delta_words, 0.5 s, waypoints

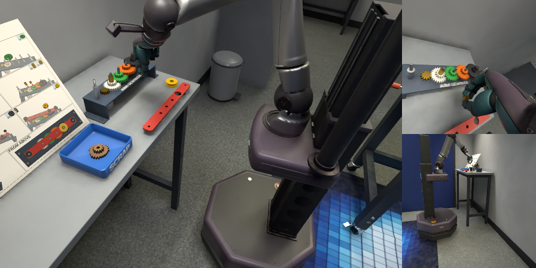R -127 416 700, 0 100 0, -43 0 90, 6, tips 15 37 124, 24 58 125, 7 57 125, -10 41 58, -21 41 53. Base. Camera 1357, 7 68 73, 99 -10 0

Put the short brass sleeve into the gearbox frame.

R left 38 up 18 away 17 ccw 22 close 6t501510497i499495498m499495498r499501499l500501498 B500500500
